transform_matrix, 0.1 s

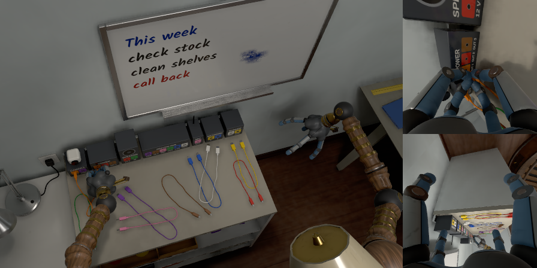R 744 -404 94, 9 49 -87, -59 73 35, 195, tips 0 -110 179, 109 0 179, 0 109 179, -109 0 179. L 853 539 55, 79 9 -61, -35 -75 -56, 3, tips 0 16 177, 9 3 172, -3 -6 172, -18 -4 177. Base. Camera 67 357 1755, 44 -17 -88, -29 -96 4
right matrix: -0.804 -0.588 0.089 0.744 -0.477 0.727 0.493 -0.404 -0.354 0.354 -0.865 0.094; gripper: 0.195; thumb: 0.000 -0.110 0.179; index: 0.109 0.000 0.179; middle: 0.000 0.109 0.179; ring: -0.109 0.000 0.179
left matrix: 0.509 -0.352 0.786 0.853 -0.654 -0.752 0.086 0.539 0.560 -0.557 -0.613 0.055; gripper: 0.003; thumb: 0.000 0.016 0.177; index: 0.009 0.003 0.172; middle: -0.003 -0.006 0.172; ring: -0.018 -0.004 0.177
base: 0.000 0.000 0.000

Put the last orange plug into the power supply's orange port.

right matrix: -0.804 -0.588 0.089 0.744 -0.477 0.727 0.494 -0.404 -0.355 0.355 -0.865 0.094
left matrix: 0.511 -0.344 0.788 0.857 -0.651 -0.753 0.094 0.540 0.562 -0.561 -0.609 0.056; gripper: 0.000; thumb: 0.000 0.004 0.170; index: -0.001 0.000 0.166; middle: 0.000 0.003 0.166; ring: 0.000 0.007 0.167
